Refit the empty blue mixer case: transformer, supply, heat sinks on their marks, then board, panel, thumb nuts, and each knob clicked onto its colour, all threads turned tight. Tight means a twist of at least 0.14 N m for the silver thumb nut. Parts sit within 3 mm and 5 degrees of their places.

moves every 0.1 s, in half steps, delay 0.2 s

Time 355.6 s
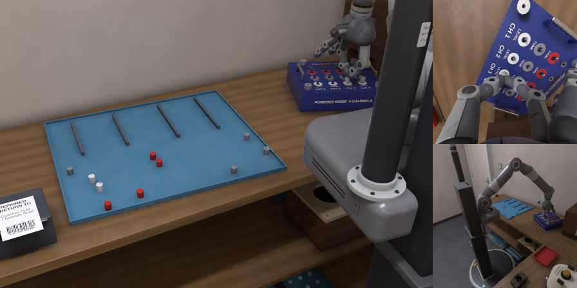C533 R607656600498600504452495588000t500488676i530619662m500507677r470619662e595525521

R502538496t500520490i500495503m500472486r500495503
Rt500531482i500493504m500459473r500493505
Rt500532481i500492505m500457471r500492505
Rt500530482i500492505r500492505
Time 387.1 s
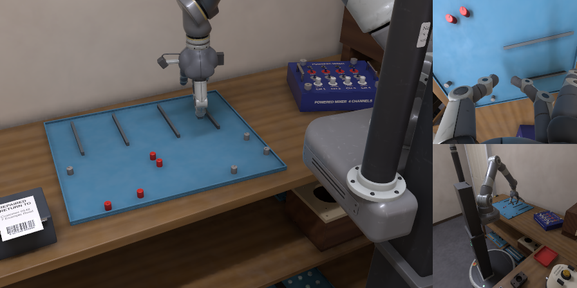C533 R491659546500600505485495599025t500475676i530623658m500523678r470625656e539521488

R393510440498482501500e454532471
R393510440501482502500
R395510441501482502500
R395508441501482502500
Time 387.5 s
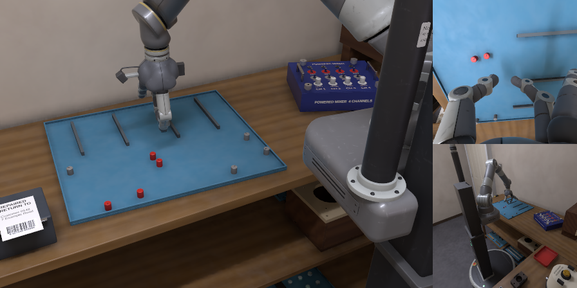C533 R467661533499600504471496596025t500475676i530623658m500523678r470625656e528528482

R393508440498482501500
R393508440498482501500
R393510442501482502500
R395510441501484502500
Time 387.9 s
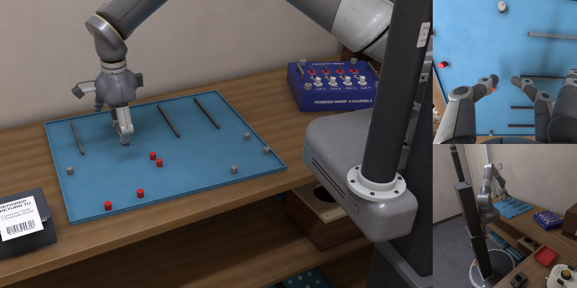C533 R443663519499600503458496591025t500475676i530623658m500523678r470625656e518538477

R405508446501484502500
R419510456499486503500
R446516471499492503500
R474522486499496503500
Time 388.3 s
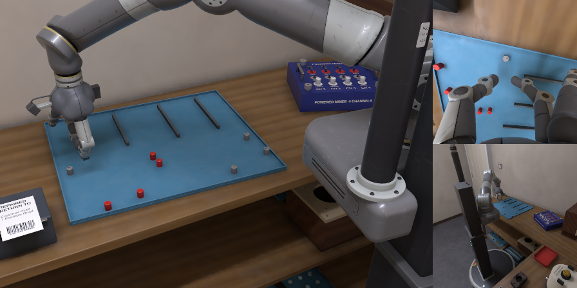C533 R421665507499600504447496584025t500475676i530623658m500523678r470625656e508554472

R489514495
hold
hold
R503500501500500500500
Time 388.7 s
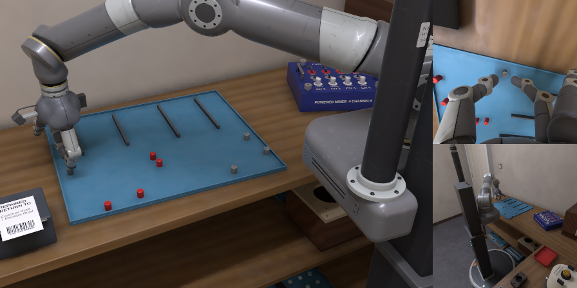C533 R415668504498600503444496583025t500475676i530623658m500523678r470625656e504564471

hold
hold
hold
R498516501
R498534501
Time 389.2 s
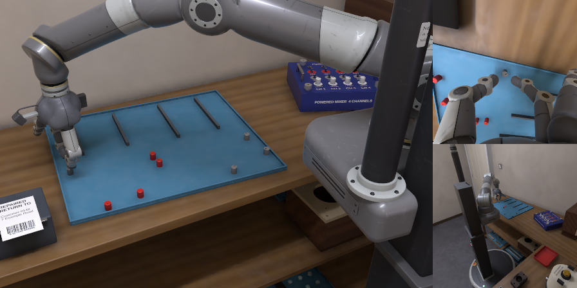C533 R415668504498600503444496583025t500475676i530623658m500523678r470625656e504563471

R501538502t500503499i500501499m500495498r500498502
R501530502t500502500m500498500r500500501
R500514500501500502500t500504499m500494498r500498502
R500504500t500507498i500497502m500489497r500495504
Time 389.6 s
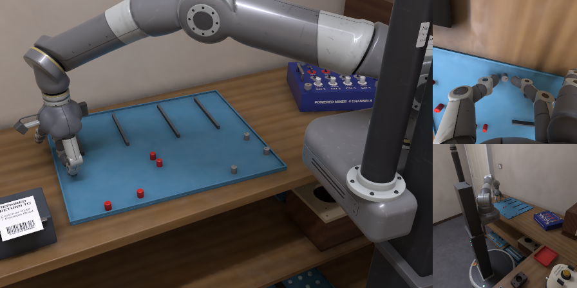C533 R415675504498600503444496583022t500476675i530623659m500521677r470625657e503567472

Rt500501500i500502498m500498500r500500499
Rt500504499i500500499m500495499r500499500
Rt500508497i500499501m500490496r500499501
Rt500509497i500495504m500487495r500496503
